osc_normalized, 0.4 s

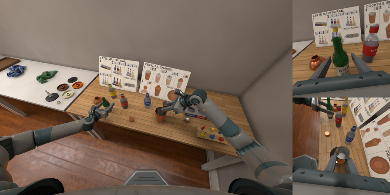R 557 -129 969, 32 51 -80, 86 -51 2, 32. L 669 325 876, 91 -16 -37, -18 -98 0, 84. Base. Head 0 49. Camera 133 0 1569, 66 0 -75, 0 -100 0

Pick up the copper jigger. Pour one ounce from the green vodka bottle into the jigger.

[-0.046, -0.136, -0.050, -0.823, 0.227, 0.002, 0.74, -0.293, 0.063, 0.251, 0.000, 0.000, 0.000, -0.31, 0.000, 0.000, 0.000, 0.000, 0.000]
